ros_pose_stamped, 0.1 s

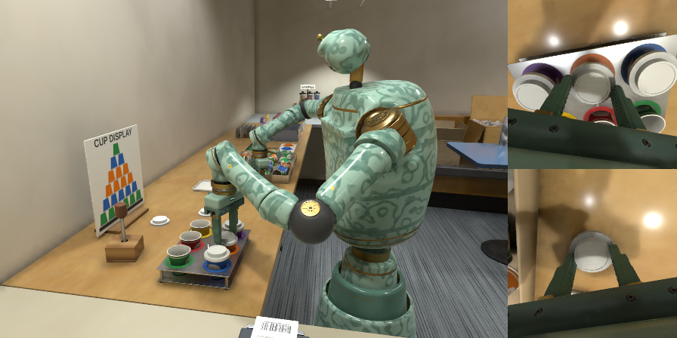R 350 -402 20, 1 0 -100, -25 97 0, 47. L 486 202 83, 1 0 -100, 61 79 0, 55. Base. Camera 459 1087 518, -5 -96 -28, -100 6 -1
right_pose: {position: {x: 0.3505, y: -0.4020, z: 0.0200}, orientation: {x: -0.124, y: 0.992, z: -0.002, w: 0.003}}
right_gripper: {position: 0.0473}
left_pose: {position: {x: 0.4859, y: 0.2018, z: 0.0828}, orientation: {x: 0.321, y: 0.947, z: -0.001, w: 0.004}}
left_gripper: {position: 0.0554}
base: {forward: 0.0000, left: 0.0000, turn_left: 0.000}

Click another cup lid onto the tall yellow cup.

right_pose: {position: {x: 0.3509, y: -0.4021, z: 0.0205}, orientation: {x: -0.124, y: 0.992, z: -0.001, w: 0.003}}
right_gripper: {position: 0.0435}
left_pose: {position: {x: 0.4855, y: 0.2012, z: 0.0828}, orientation: {x: 0.321, y: 0.947, z: 0.000, w: 0.004}}
left_gripper: {position: 0.0629}
base: {forward: 0.0001, left: 0.0002, turn_left: 0.000}
